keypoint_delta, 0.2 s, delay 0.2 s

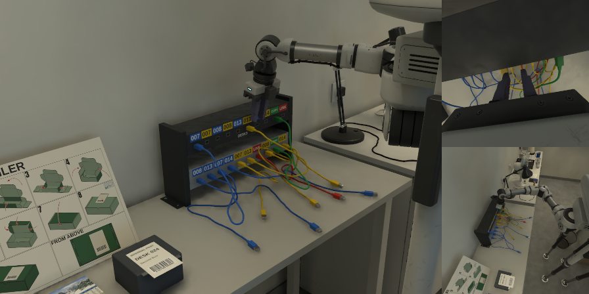R 100 475 1409, -13 98 16, 75 -1 67, 24. Camera 1457, -1 38 93, 100 3 0

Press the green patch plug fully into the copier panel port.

R557492546499500501500501500
